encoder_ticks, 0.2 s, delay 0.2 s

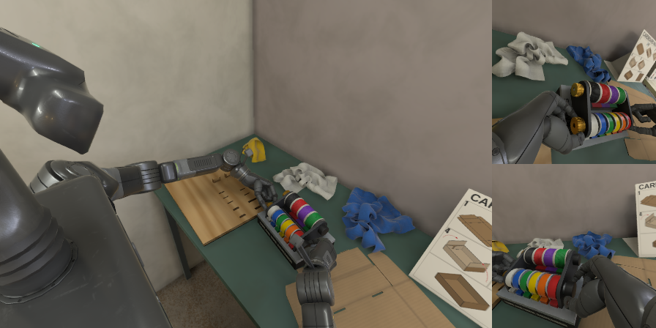R joints 22 19 -47 100 8 -43 78, 486 33 79, 18 69 -70, 98 -15 11, 15, tips 15 25 124, 15 67 125, 7 44 65, -10 41 58, -21 41 53. L joints 39 43 -42 63 109 -60 11, 516 229 76, -30 -83 -47, -92 14 35, 15, tips 15 -24 124, 16 -66 125, 6 -43 67, -10 -41 59, -21 -40 53. Torso joints 379. Base. Camera 71 -235 741, 48 64 -60, 79 -61 -3
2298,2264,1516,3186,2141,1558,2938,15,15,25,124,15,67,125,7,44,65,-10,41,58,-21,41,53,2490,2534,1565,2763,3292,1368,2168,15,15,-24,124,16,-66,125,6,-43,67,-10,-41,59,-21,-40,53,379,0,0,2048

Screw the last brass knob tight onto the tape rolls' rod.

2490,2220,1547,2971,2657,1252,2897,0,16,43,119,17,50,120,7,45,63,-10,41,57,-21,41,52,2263,2434,1864,2789,3475,1438,1552,1,17,-42,120,17,-51,121,6,-44,64,-10,-42,56,-21,-41,52,379,0,0,2048
